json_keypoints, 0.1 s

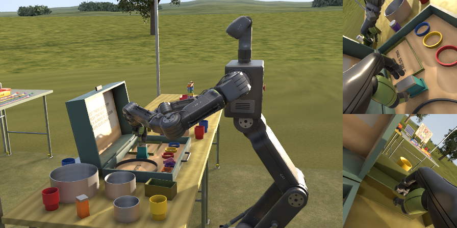R 651 -247 54, 36 -6 -93, 92 -16 36, 0, tips 15 40 124, 24 53 125, 7 54 125, -10 40 59, -21 40 54. L 523 93 100, 2 -3 -100, -7 100 -3, 34, tips 15 -23 124, 23 -71 125, 6 -71 125, -10 -40 66, -22 -39 59. Base. Camera -69 1691 668, 25 -94 -24, -97 -26 -2
{"right": {"points": [608.2, -240.5, 165.9, 641.8, -245.8, 50.3, 660.2, -249.0, 57.6], "thumb": [14.9, 39.9, 123.8], "index": [23.8, 52.9, 125.1], "middle": [6.7, 54.2, 125.0], "ring": [-9.8, 39.9, 58.8], "little": [-21.4, 40.1, 53.7]}, "left": {"points": [520.6, 96.6, 219.7, 520.8, 120.1, 99.1, 524.6, 66.8, 100.5], "thumb": [15.3, -22.6, 124.1], "index": [23.3, -70.9, 125.1], "middle": [6.3, -71.2, 125.1], "ring": [-9.9, -40.5, 66.0], "little": [-21.7, -39.5, 59.0]}, "base": [0.0, 0.0, 0.000]}

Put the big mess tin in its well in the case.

{"right": {"points": [608.2, -241.0, 174.3, 642.0, -246.3, 58.8, 660.4, -249.5, 66.1], "thumb": [17.0, 55.1, 117.3], "index": [21.5, 45.2, 122.5], "middle": [5.4, 47.1, 121.7], "ring": [-9.9, 40.1, 58.2], "little": [-21.3, 41.0, 52.3]}, "left": {"points": [521.9, 114.8, 250.6, 518.7, 145.8, 129.7, 529.6, 78.1, 131.5], "thumb": [15.3, -14.6, 124.1], "index": [23.3, -78.9, 125.1], "middle": [6.3, -79.2, 125.1], "ring": [-9.9, -40.6, 65.7], "little": [-21.7, -39.6, 59.1]}}
